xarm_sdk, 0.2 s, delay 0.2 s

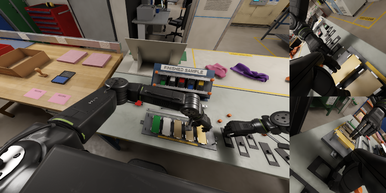R 376 -379 897, 0 0 -100, -3 100 0, 14, tips 13 21 104, 13 58 105, 6 37 62, -8 34 56, -18 33 50. L 360 -205 937, 4 0 -100, 0 100 0, 49, tips 13 -8 105, 19 -71 106, 6 -71 106, -9 -34 52, -18 -32 47. Base. Camera 126 13 1426, 60 14 -79, 22 -97 0
right.set_servo_cartesian([376.2, -379.4, 896.8, 179.9, 0.0, -178.2])
right.set_gripper_position(148)
right.move_thumb(12.7, 20.6, 104.1)
right.move_index(13.0, 57.8, 105.3)
right.move_middle(5.5, 36.7, 62.3)
right.move_ring(-8.3, 33.9, 55.7)
right.move_little(-17.8, 32.9, 50.3)
left.set_servo_cartesian([359.5, -205.0, 936.5, 179.8, 2.3, -179.8])
left.set_gripper_position(522)
left.move_thumb(12.7, -8.5, 104.7)
left.move_index(19.5, -70.6, 105.7)
left.move_middle(5.8, -70.5, 105.7)
left.move_ring(-8.6, -34.0, 52.1)
left.move_little(-18.0, -32.4, 47.3)
base.move(0.0, 0.0, 0.0)

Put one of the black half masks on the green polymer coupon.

right.set_servo_cartesian([376.5, -378.6, 897.1, 180.0, 0.0, -178.2])
right.set_gripper_position(147)
right.move_thumb(12.9, 20.5, 104.1)
right.move_index(12.9, 58.1, 105.2)
right.move_middle(5.7, 36.7, 62.4)
right.move_ring(-8.4, 33.1, 55.6)
right.move_little(-18.0, 32.5, 49.9)
left.set_servo_cartesian([402.1, -65.1, 940.9, 179.4, 1.6, -180.3])
left.set_gripper_position(526)
left.move_thumb(12.9, -8.3, 104.7)
left.move_index(19.5, -70.8, 105.7)
left.move_middle(5.8, -70.7, 105.7)
left.move_ring(-8.6, -34.0, 55.3)
left.move_little(-18.1, -32.4, 49.5)
base.move(0.1, 0.1, 0.0)
